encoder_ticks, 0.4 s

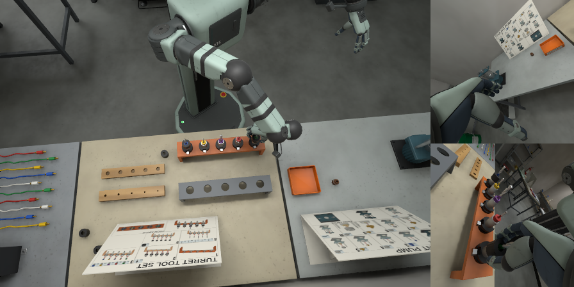R joints 108 -16 -6 56 -59 -86 -135, 475 -96 147, 0 0 -100, -92 -39 0, 37, tips 13 15 105, 20 64 105, 5 64 106, -8 34 55. L joints 156 -14 -59 124 -56 -11 -15, 430 346 354, 0 0 -100, -100 0 0, 81, tips 13 10 103, 18 -89 104, 3 -89 105, -11 -90 102. Torso joints 760. Base. Camera 664 -445 1087, -27 20 -94, 60 80 0
3273,1867,1980,2680,1375,1064,516,37,13,15,105,20,64,105,5,64,106,-8,34,55,3819,1884,1376,3459,1410,1924,1875,81,13,10,103,18,-89,104,3,-89,105,-11,-90,102,760,0,0,2048

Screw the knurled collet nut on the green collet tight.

3273,1797,1881,2672,1283,1096,455,37,13,15,105,20,64,105,5,65,106,-8,34,55,3819,1884,1377,3458,1411,1924,1876,81,13,10,103,18,-89,104,3,-89,105,-11,-90,102,760,0,0,2048
